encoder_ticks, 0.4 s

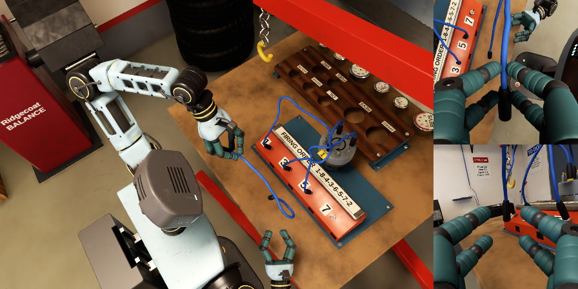R joints 52 74 -125 126 52 63 78, 290 -108 116, 52 81 29, 86 -49 -15, 30, tips 18 -23 131, 19 23 131, -19 23 131, -19 -23 131. L joints 7 138 48 121 -12 71 -111, 271 66 432, 12 -45 -88, -97 -25 0, 3, tips 18 7 132, 19 -12 132, -19 -14 131, -19 11 131. Torso joints 658. Base. Camera 81 -326 1215, 19 48 -86, 83 -55 -12
2641,2890,627,3477,2639,2761,2935,30,18,-23,131,19,23,131,-19,23,131,-19,-23,131,2122,3612,2595,3419,1911,2853,783,3,18,7,132,19,-12,132,-19,-14,131,-19,11,131,658,0,0,2048

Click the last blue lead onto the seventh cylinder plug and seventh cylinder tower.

2641,2890,627,3477,2639,2761,2935,30,18,-24,131,19,23,131,-19,23,131,-19,-24,131,2122,3612,2595,3420,1911,2852,783,0,19,-28,104,19,37,87,-19,33,90,-19,-34,89,658,0,0,2048
